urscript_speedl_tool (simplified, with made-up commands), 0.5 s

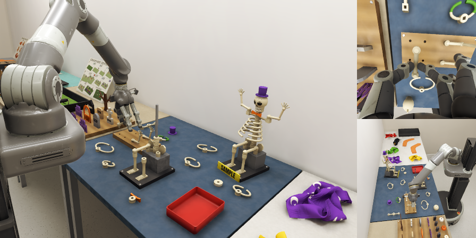R -261 531 1290, 3 100 4, 71 0 -71, 5, tips 0 -17 175, 30 99 175, 0 11 177, -30 100 174. Base. Camera 636, 2 37 93, 100 -5 0

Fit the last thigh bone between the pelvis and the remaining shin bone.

speedl(in_tool([-0.121, 0.191, -0.134, 0.00, -0.01, 0.02]), a=5)
rq_move(255)
set_thumb([0.000, 0.000, 0.000])
set_index([0.000, 0.000, 0.000])
set_middle([0.000, 0.000, 0.000])
set_ring([0.000, 0.000, 0.000])
set_base([0.000, 0.000, 0.000])
